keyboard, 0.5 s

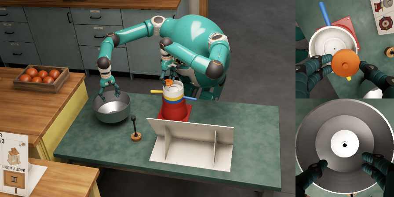R -335 1195 1620, 0 100 0, 86 0 52, 65, tips 0 -41 145, 12 40 147, -12 40 147. L 14 1102 1604, -1 100 -1, -64 -1 -77, 48, tips 0 35 145, 12 -30 146, -12 -30 146. Base. Camera 2101, -6 60 80, 100 9 0

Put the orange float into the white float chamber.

L> d20 f26 w11 x15
